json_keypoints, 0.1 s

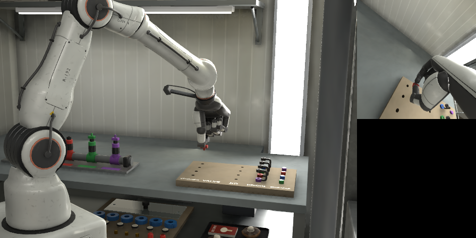R 683 33 83, 1 0 -100, 87 48 1, 1, tips 24 50 155, 26 79 157, 9 64 90, -14 61 80, -31 59 72. Base. Camera -445 -993 472, 69 70 -19, 71 -70 1
{"arm": {"points": [682.3, 32.5, 203.1, 674.0, 27.6, 83.0, 692.1, 37.6, 83.1], "thumb": [24.3, 49.6, 154.9], "index": [26.3, 79.1, 157.0], "middle": [9.3, 63.9, 89.7], "ring": [-14.3, 60.8, 79.6], "little": [-31.0, 59.4, 72.2]}, "base": [0.0, 0.0, 0.000]}

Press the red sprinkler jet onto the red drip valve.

{"arm": {"points": [647.4, 82.1, 214.1, 637.6, 77.2, 94.2, 655.3, 87.0, 94.0], "thumb": [25.4, 59.5, 149.9], "index": [27.9, 70.2, 152.0], "middle": [9.3, 63.7, 90.4], "ring": [-14.5, 61.2, 79.1], "little": [-30.9, 59.3, 72.9]}, "base": [-0.1, 0.0, 0.000]}
